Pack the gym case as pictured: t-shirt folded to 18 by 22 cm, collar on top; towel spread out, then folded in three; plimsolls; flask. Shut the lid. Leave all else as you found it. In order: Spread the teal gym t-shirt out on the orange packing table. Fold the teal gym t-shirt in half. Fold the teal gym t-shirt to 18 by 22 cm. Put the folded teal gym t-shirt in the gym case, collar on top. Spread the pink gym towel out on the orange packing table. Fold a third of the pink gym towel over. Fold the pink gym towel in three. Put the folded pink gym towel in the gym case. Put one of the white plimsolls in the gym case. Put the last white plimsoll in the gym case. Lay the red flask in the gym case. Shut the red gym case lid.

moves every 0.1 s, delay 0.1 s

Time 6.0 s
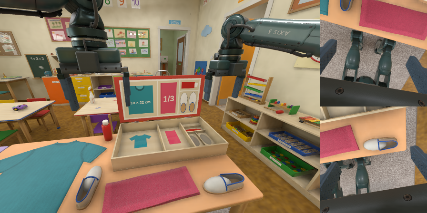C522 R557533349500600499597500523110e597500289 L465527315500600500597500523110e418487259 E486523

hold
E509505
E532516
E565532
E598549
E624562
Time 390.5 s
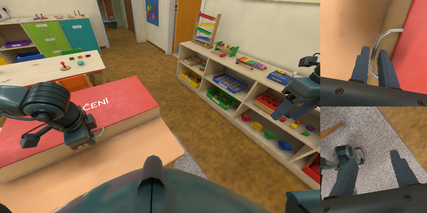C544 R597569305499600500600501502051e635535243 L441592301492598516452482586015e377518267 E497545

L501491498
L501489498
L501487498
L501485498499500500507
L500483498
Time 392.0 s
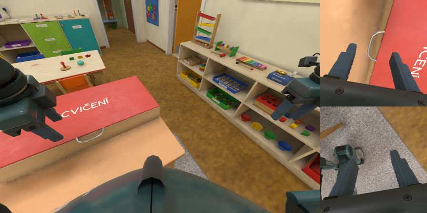C544 R597569305499600500600501502051e635536243 L433562292494599512452486587057e372515251 E497545

L487481488499500500508
L487482488
L487483488499500500506
L488485489
L488487489499500500505
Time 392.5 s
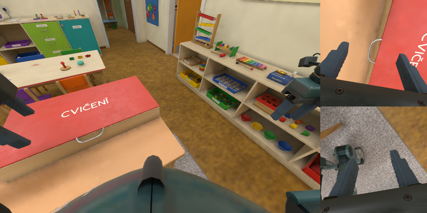C544 R597569305499600500600501502051e635536243 L426552286494599511452488587076e369519243 E497545

L489489490
L490491491499500500504
L491492492
L492493492
L494494493
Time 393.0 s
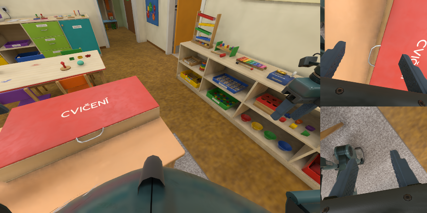C544 R597569305499600500600501502051e635536243 L421546281495599510452489587085e367523238 E497545

L495495495499500500504
L495496496
L496498497e500499494
L497498497e501496493
L498498498e499499494
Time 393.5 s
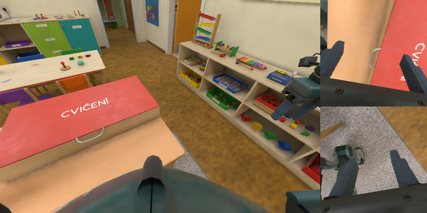C544 R597569305499600500600501502051e635536243 L418544278495599509452490587089e367525235 E497545

L499499499e499500497
hold
hold
hold
hold
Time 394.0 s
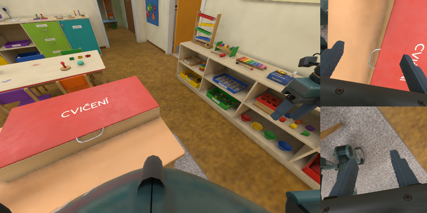C544 R597569305499600500600501502051e635536243 L418544278495599509452490587089e367524234 E497545

hold
hold
hold
hold
hold
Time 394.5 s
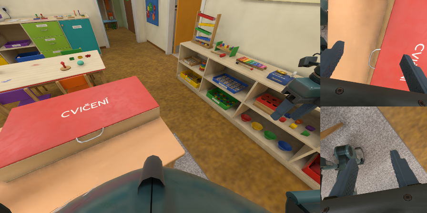C544 R597569305499600500600501502051e635536243 L418544278495599509452490587089e367524234 E497545

done
